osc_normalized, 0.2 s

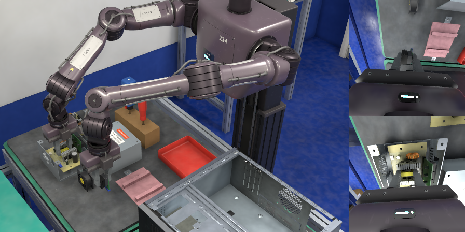R 631 -206 65, -1 -1 -100, -100 -7 1, 33. L 619 79 149, 0 0 -100, -100 -7 0, 28. Base. Camera 1034 1040 1183, -46 -65 -61, -83 56 2

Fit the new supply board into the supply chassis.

[0.002, 0.002, -0.060, 0.000, 0.000, 0.000, 0.70, 0.000, 0.000, 0.000, 0.000, 0.000, 0.000, 0.71, 0.000, 0.000, 0.000]
